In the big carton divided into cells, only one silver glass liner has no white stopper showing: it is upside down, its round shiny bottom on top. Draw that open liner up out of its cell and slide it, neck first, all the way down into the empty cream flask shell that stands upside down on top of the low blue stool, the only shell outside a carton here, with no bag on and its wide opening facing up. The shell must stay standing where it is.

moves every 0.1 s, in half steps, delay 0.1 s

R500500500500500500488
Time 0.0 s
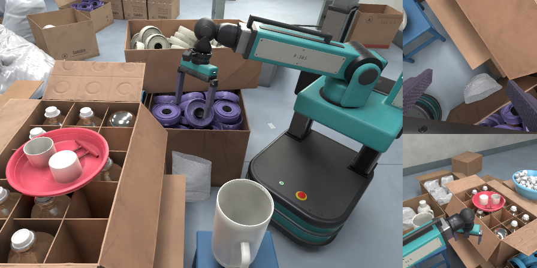C540 R498642451487597479424504565128e532579466

R487494501502500499500
R466484502503500498500
R441476504505502497500
R423472506505502497500
R407472506507502496500
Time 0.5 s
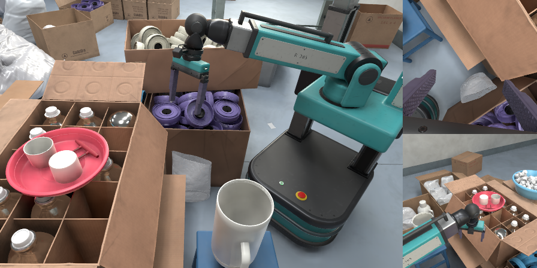C540 R487638452489598482425503566116e520575465

R401476508508502495500
R398482507508502495500
R397488508508502495500
R397494508508502495500
R397498508510502496500
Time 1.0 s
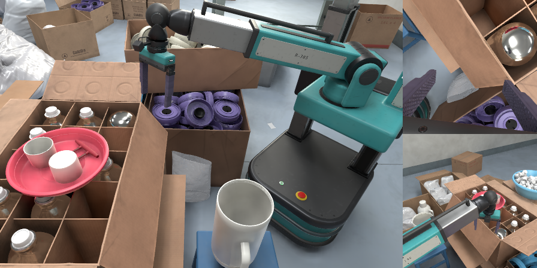C540 R460634454494599490426503567116e489569462

R401500508508502497500
R407504506508500497500
R422506507507500496500
R439504505507502496500
R458502505508502497500
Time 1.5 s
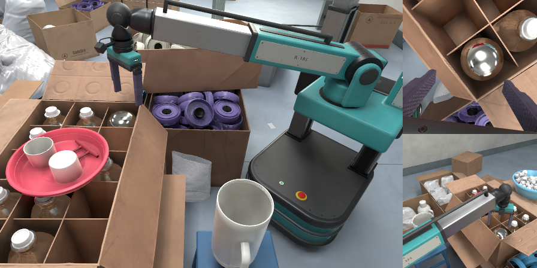C540 R438635456499600497427501568116e464569459

R473502503506502499500
R482502502503500498500
R487502501502500499500
hold
hold
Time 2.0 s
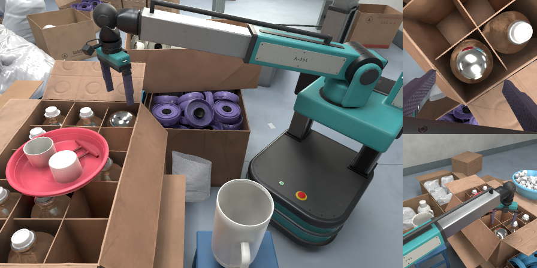C540 R434635456500600500427500569116e458569458

R499502498
R496516498
R496532498
R493544497
R493546497
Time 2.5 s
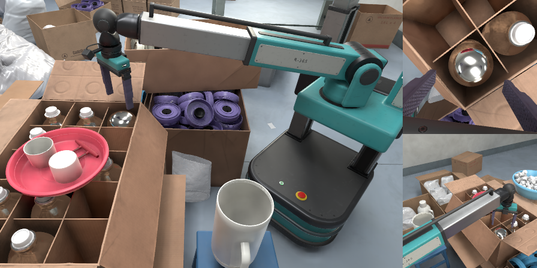C540 R433641456500600500427500569116e457574457

R493548497
R496548498
R499548498
R500548500
R499546498
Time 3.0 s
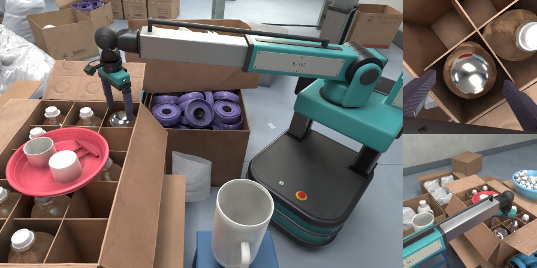C540 R432654455500600500427500569116e457585457

R496542498
R498538497
R499530498
R501524502
R502520503
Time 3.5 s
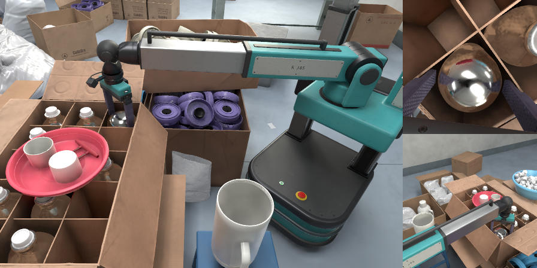C540 R431663455500600500427500569116e456593456

R502514503
R501508502
R500504500
hold
R500500500500500500460
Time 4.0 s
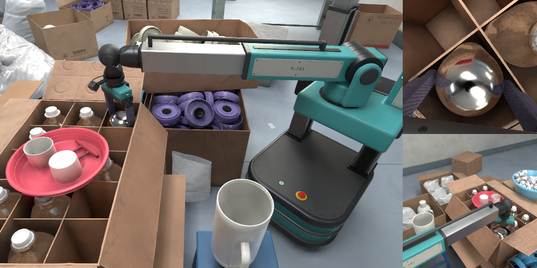C540 R432665455500600500427500569116e457595457

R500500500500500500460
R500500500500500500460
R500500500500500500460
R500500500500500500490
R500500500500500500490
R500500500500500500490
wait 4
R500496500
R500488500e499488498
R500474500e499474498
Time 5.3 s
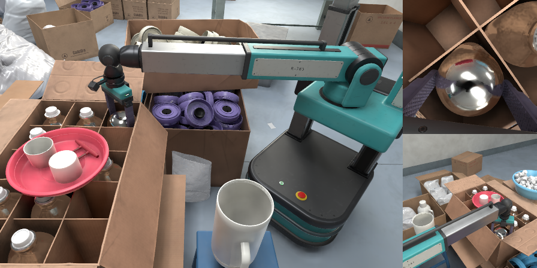C540 R432665455500600500427500569110e457595457

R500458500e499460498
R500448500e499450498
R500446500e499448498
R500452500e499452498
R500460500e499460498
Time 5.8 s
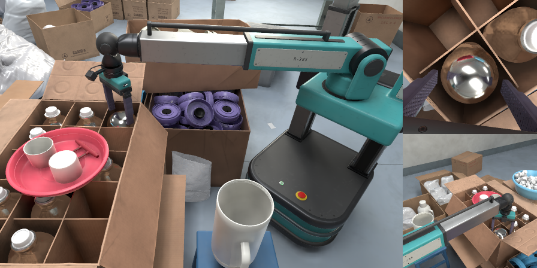C540 R432653455500600500427500569110e457582457

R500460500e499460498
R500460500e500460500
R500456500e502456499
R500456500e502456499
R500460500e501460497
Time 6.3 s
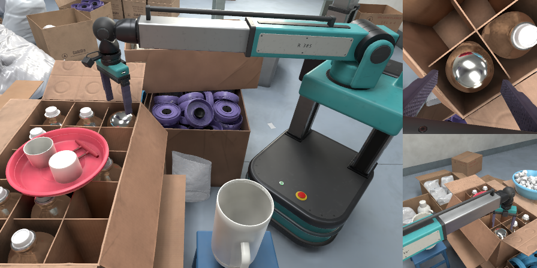C540 R432642455500600500427500569109e457571457

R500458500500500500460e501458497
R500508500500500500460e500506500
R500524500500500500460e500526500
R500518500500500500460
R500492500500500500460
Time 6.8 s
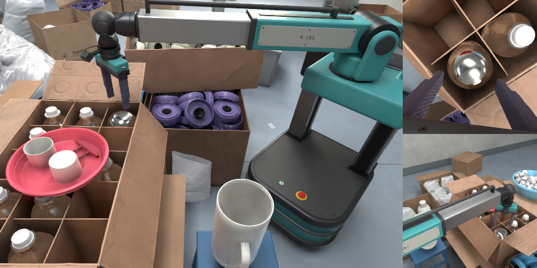C540 R432641455500600500427500569069e457571457

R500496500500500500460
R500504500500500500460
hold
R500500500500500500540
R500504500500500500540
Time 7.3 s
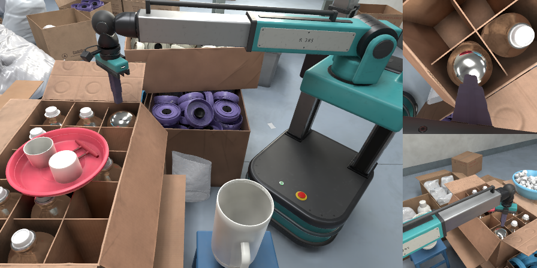C540 R432640455500600500427500569000e457570457

R500506500500500500540
R500506500500500500540
R500504500500500500540
R500504500500500500540
R500504500500500500540
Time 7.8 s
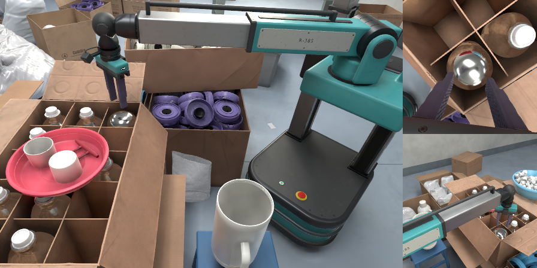C540 R432641455500600500427500569076e457572457

R500502500500500500531
R500502500
hold
hold
hold
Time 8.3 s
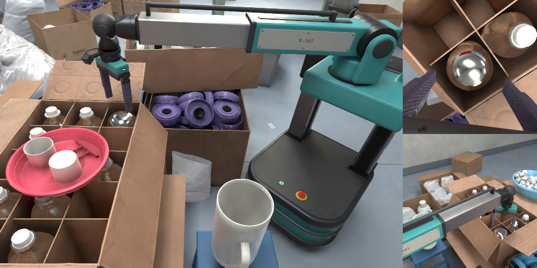C540 R432642455500600500427500569116e457572457

R499512498
R499526498
R499536498
R500540500
R502544499
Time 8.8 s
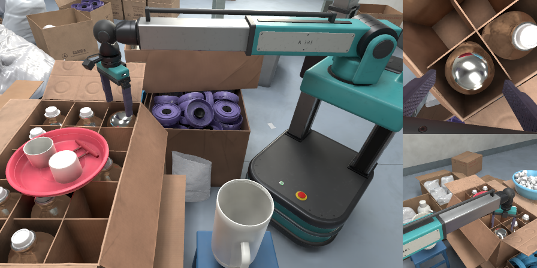C540 R432649455500600500427500569116e457578457

R500546500
R499546498
R498544497
R498536497
R499530498
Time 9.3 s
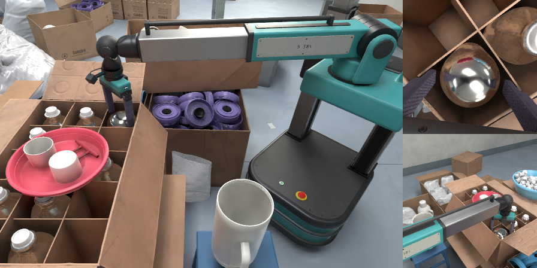C540 R431660455500600500427500569116e456588456

R501526502
R502520503
R502514503
R501508502
R500504500
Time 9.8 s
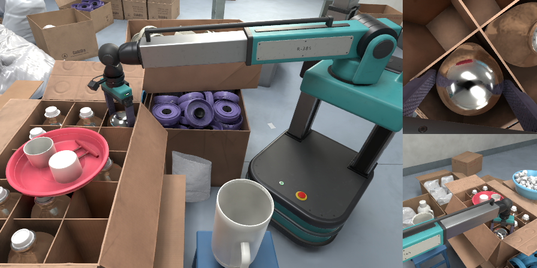C540 R432665455500600500427500569116e457592457

hold
R500500500500500500460
R500500500500500500460
R500500500500500500460
R500500500500500500460
R500500500500500500490
